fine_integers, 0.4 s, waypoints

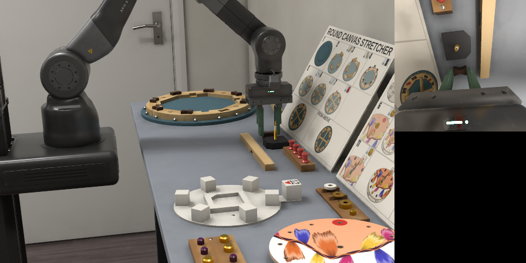R 562 -83 25, -1 0 -100, -100 1 1, 31. Base. Camera 161 -1666 488, 13 95 -27, 99 -15 -5
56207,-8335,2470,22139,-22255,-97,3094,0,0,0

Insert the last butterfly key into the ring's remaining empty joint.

55806,-7066,8532,22418,-22076,-11,0,-9,-4,-3
